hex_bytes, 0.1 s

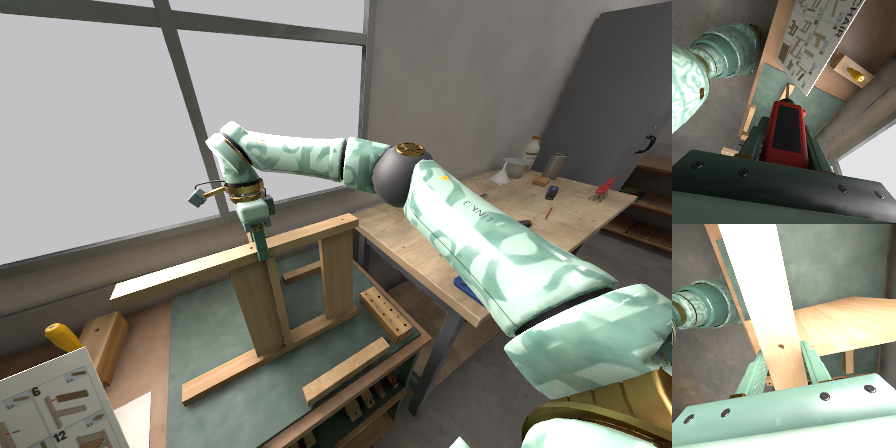R -166 306 388, 5 100 -8, -50 9 86, 44. L -443 130 105, 20 96 19, -68 0 74, 42. Base. Head -31 32. Camera 657, 0 53 85, 100 0 0

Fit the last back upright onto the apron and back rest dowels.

7FF7FF7CE8017F480179F800800800800800800B5D800800800800800
